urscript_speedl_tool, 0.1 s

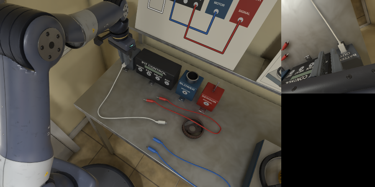R -71 563 524, 6 100 -6, -71 9 70, 15. Base. Camera 671, -1 84 54, 100 1 0

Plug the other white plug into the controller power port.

speedl(in_tool([0.001, -0.223, 0.029, 0.36, 0.10, 0.74]), a=5)
rq_move(221)
set_base([0.000, 0.000, 0.00])
